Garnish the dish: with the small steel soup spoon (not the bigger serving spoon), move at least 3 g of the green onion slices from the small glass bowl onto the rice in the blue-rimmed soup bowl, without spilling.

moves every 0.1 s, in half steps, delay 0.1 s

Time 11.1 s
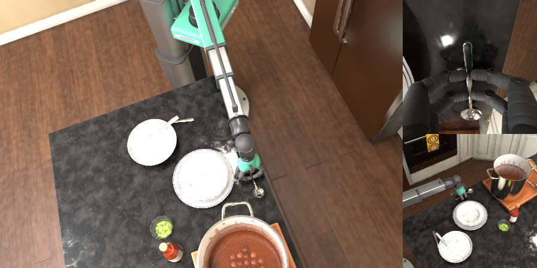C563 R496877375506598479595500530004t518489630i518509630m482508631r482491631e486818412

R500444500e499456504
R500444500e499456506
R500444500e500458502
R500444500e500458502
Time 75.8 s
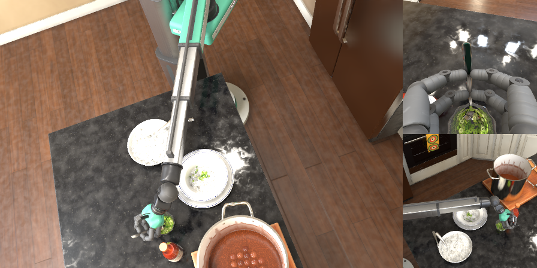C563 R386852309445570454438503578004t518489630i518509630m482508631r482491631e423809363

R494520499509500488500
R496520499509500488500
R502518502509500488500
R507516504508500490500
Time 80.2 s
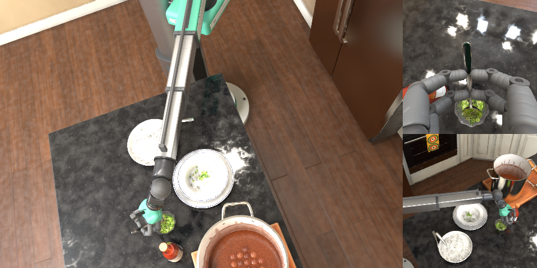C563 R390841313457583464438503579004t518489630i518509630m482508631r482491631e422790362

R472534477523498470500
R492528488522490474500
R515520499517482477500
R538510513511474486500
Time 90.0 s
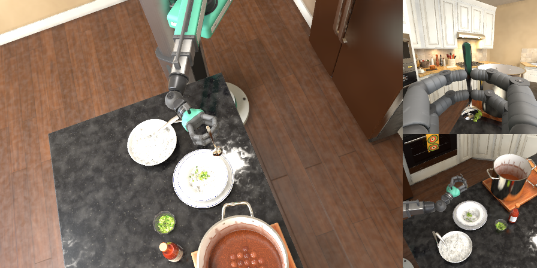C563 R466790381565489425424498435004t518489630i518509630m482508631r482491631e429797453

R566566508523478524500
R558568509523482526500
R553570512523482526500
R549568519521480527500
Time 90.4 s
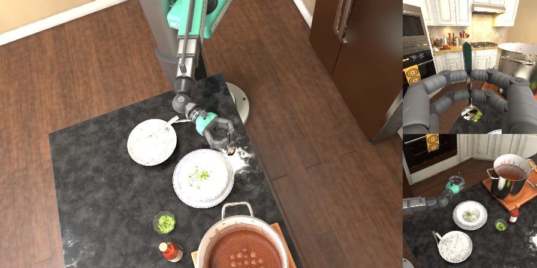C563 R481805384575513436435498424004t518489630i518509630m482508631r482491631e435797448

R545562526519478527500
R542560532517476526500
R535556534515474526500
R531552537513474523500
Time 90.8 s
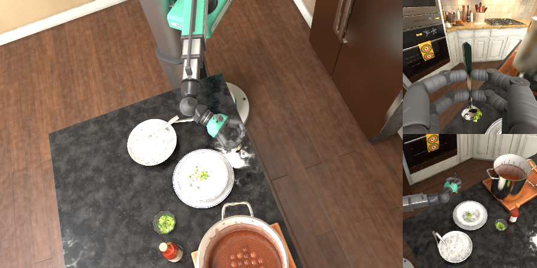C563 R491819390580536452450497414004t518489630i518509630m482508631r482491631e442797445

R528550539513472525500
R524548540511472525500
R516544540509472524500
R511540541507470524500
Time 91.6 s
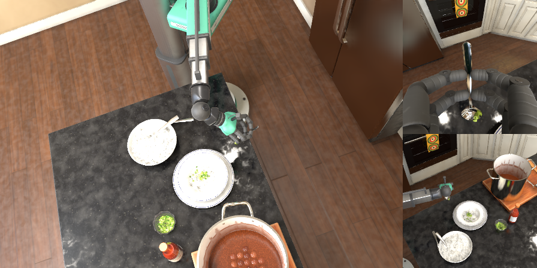C563 R498839409572569492492497400004t518489630i518509630m482508631r482491631e452797439

R492530529499470522500
R490528526499470522500
R487526522497468522500
R484524517496466520500
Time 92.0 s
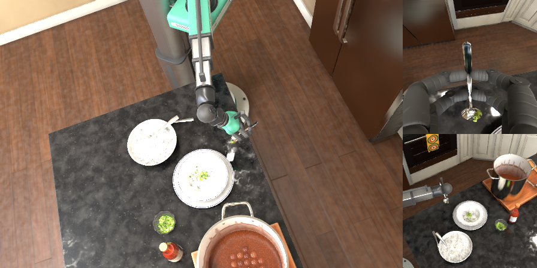C563 R495846416560580508517497401004t518489630i518509630m482508631r482491631e456797436

R482522515496466520500
R483520511494468519500
R482518506492468517500
R483516502492466517500
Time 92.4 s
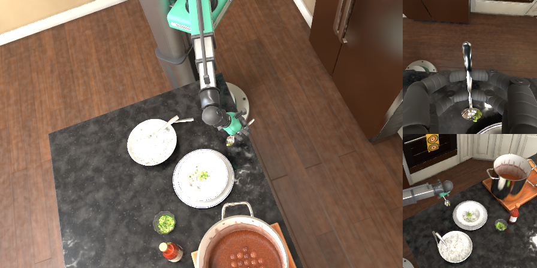C563 R491851419545588517541497409004t518489630i518509630m482508631r482491631e460797433

R482516496492466517500
R483514492491466514500
R484512490489466514500
R486510489489466512500
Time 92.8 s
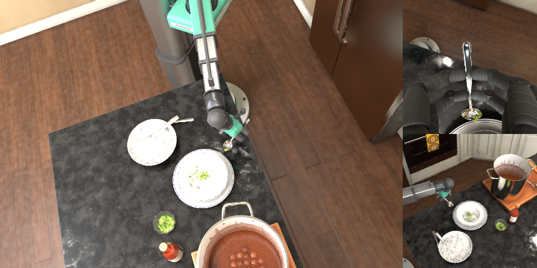C563 R487854418529593521564497423004t518489630i518509630m482508631r482491631e465797430

R489508483490466510500
R492508480490466510500
R495506478490466510500
R497506477490464508500
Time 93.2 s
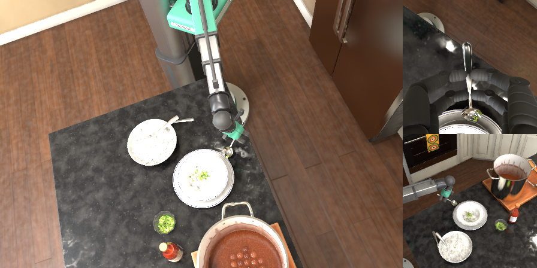C563 R484856414516597519582497443004t518489630i518509630m482508631r482491631e469797427

R499506475490464506500
R502504474489464504500
R504504472489464504500
R505504466489464506500
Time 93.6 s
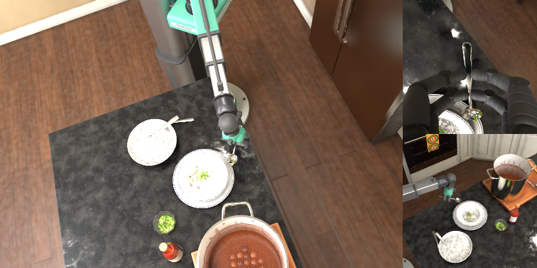C563 R484857408508599515595497468004t518489630i518509630m482508631r482491631e474797424

R509504459487466503500
R510502455485466503500
R508502446481468504500
R510500437477470501500
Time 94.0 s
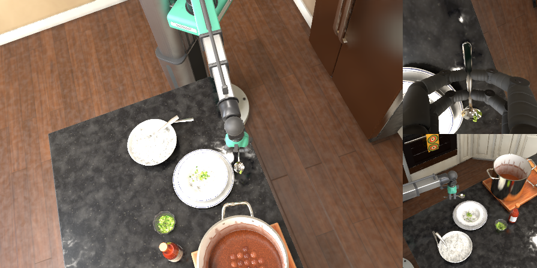C563 R485858399502600505600499495004t518489630i518509630m482508631r482491631e479797420

R517498434476470499500
R522498435478470499500
R530496437478472499500
R535494444480476498500
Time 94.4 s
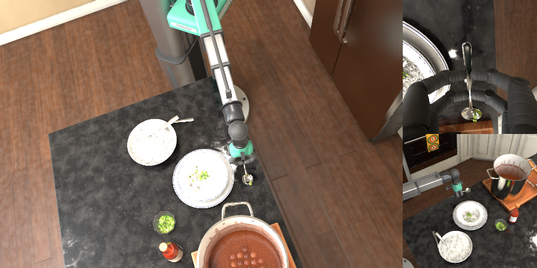C563 R489858384502599489598500518004t518489630i518509630m482508631r482491631e482797415

R534494456486482497500
R527496471490488498500
R513498487
R502500498
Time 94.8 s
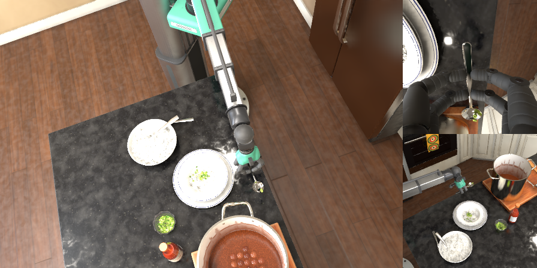C563 R496857375506598480595501530004t518489630i518509630m482508631r482491631e486796411

hold
hold
hold
R500506500e498506500
R500520500e498520498
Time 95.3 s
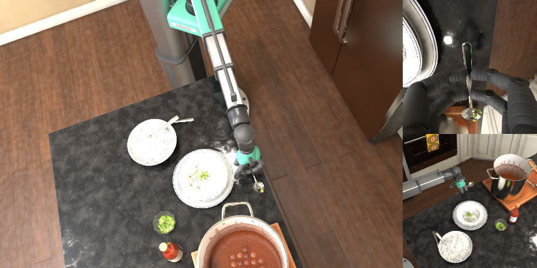C563 R496857375506598480595500530004t518489630i518509630m482508631r482491631e487797411

R500536500e498534498
R500550500e499542496
R500558500e499544494
R500558500e499544494
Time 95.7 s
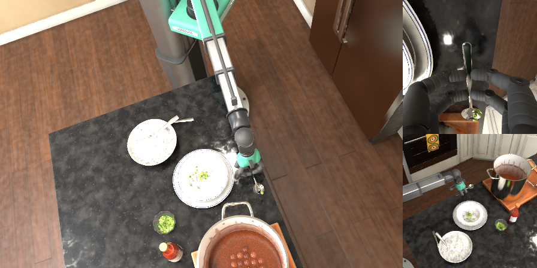C563 R496865375506598480595500530004t518489630i518509630m482508631r482491631e487803411

R500554500e498542498
R500554500e498542500
R500550500e498542500
R500542500e497542503
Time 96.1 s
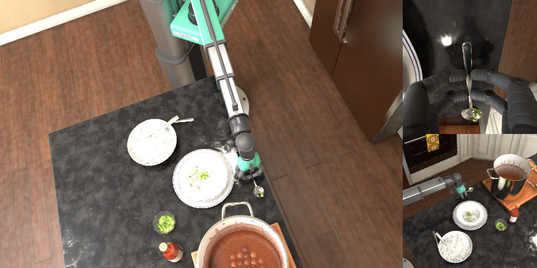C563 R496875375506598481595500530004t518489630i518509630m482508631r482491631e487813411

R500524502e497524503
hold
Rt500503499i500495498m500495497r500505497
hold
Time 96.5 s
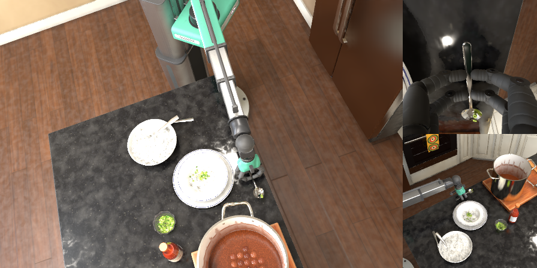C563 R496879375506598480595500530005t518489630i518509630m482509631r482491631e486819412

hold
Rt500502499i500497498m500497498r500503498
Rt500501500i500499500m500499500r500501500
Rt500499500i500501500m500501500r500499500
Rt500497500i500503500m500503500r500497500
Rt500496500i500504500m500504500r500496500
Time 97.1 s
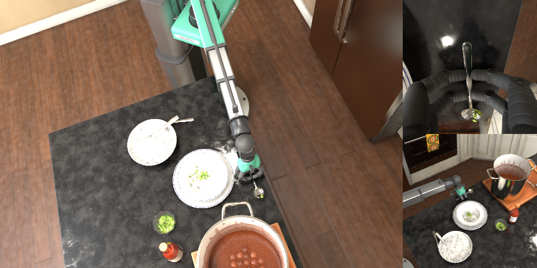C563 R496879375506598480595500530005t518489630i518509630m482509631r482491631e486819411

Rt500494500i500506500m500508500r500493500
Rt500494500i500508500m500509500r500491500
Ri500507501
Rt500498501
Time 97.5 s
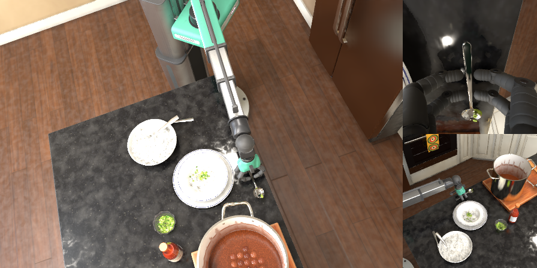C563 R496879375506598480595500530017t518482630i518515630m482515630r482484631e486819412

Rt500499501m500502500
Ri500501500
hold
hold
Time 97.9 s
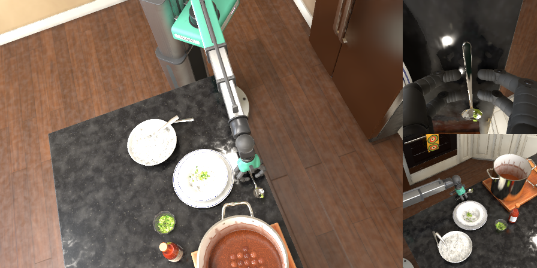C563 R496879375506598480595500530024t518480631i518520631m482520631r482480631e486819412

R500496502493500496500
R499492504485500495500
R497488505481500494500
R499484506477500493500
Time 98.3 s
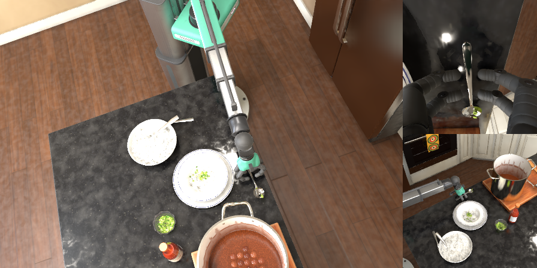C563 R496878375508596474595500530024t518480631i518520631m482520631r482480631e485819415

R498480510475500492500
R497478512475500492500t500495500i500506500m500506500r500495500
R495476513475500492500t500487502i500514503m500514503r500486503
R491472521473500492500t500484508i500522514m500522514r500479514
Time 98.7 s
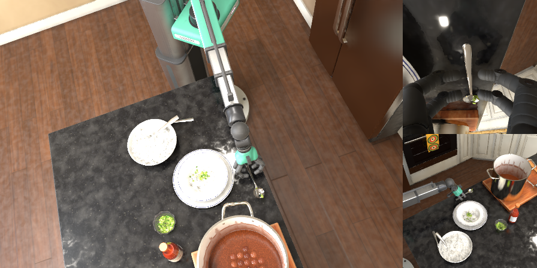C563 R496874376513590457595500530025t518479631i518521631m482520631r482479631e482819427

R486464536469500493500t500483514i500515513m500516513r500485513
R481460549468500497500i500512510m500512510r500489510
R476458560467500499500
R478460561472500498500
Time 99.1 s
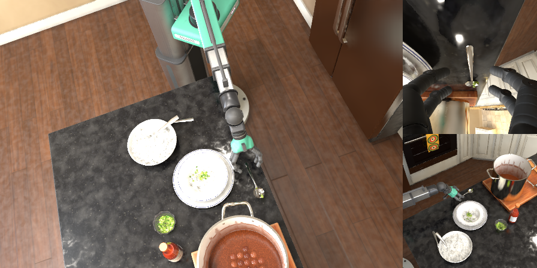C563 R493867383517577439595503530065t518460643i518541644m482541644r482459644e477819445

R483466551478502499500
R489476532484502500500t500499499
R495488513t500499500
Rt500499500
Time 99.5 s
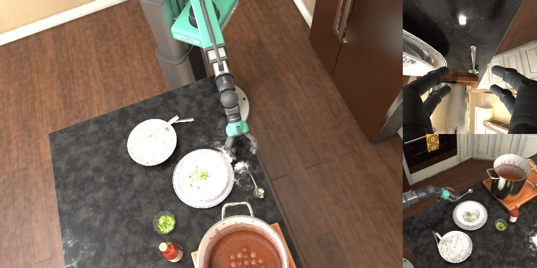C563 R489859394517565426596507528069t518458645i518544645m482543645r482457645e473819464

hold
hold
hold
hold
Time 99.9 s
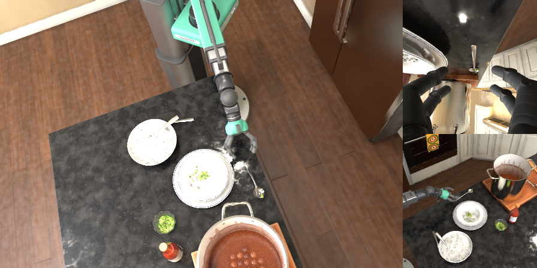C563 R488859394517564425596508528070t518457645i518544645m482543645r482457645e473819464

hold
hold
hold
hold
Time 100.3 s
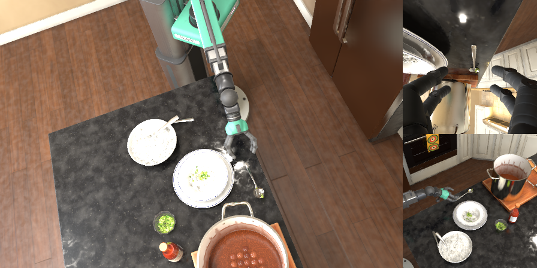C563 R489859394517564425596508528070t518457645i518544645m482543645r482457645e473819464

hold
hold
hold
hold
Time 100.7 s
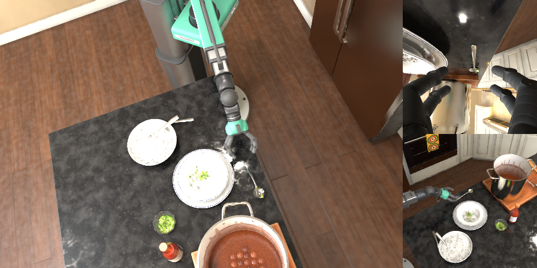C563 R489859394517564425596508528070t518457645i518544645m482543645r482457645e473819464

done
